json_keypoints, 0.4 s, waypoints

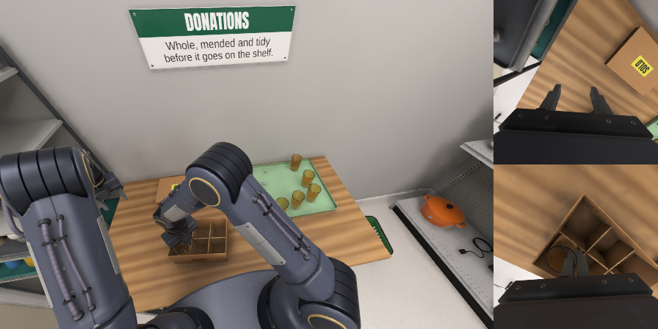R 356 136 86, -1 1 -100, 53 -85 -2, 5. L 534 371 192, 0 0 -100, 45 -89 0, 57. Base. Head -15 47. Camera 50 -19 800, 65 -18 -74, -26 -96 0
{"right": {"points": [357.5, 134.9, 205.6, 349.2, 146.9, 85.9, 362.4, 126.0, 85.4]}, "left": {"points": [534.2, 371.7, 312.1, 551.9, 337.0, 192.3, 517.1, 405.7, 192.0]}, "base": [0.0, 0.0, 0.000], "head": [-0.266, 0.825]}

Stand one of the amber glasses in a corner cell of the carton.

{"right": {"points": [357.2, 135.5, 205.4, 343.2, 156.4, 85.9, 367.5, 117.7, 85.0]}, "left": {"points": [534.2, 371.8, 312.1, 551.9, 337.1, 192.2, 517.1, 405.8, 191.9]}, "base": [-0.1, -0.2, 0.000]}
